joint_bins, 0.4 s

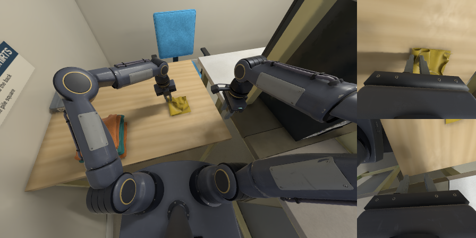R joints 1 -3 7 113 -20 73 -77, 336 -248 137, 0 0 -100, 100 1 0, 40. L joints -2 51 34 78 -41 68 56, 532 11 32, 2 -13 -99, 17 -98 14, 14. Torso joints 386. Base. Head -5 58. Camera 41 -7 586, 53 -4 -85, -9 -100 0

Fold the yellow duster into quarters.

128 128 128 128 128 128 128 93 125 130 127 125 128 129 129 0 128 128 128 128 128 128
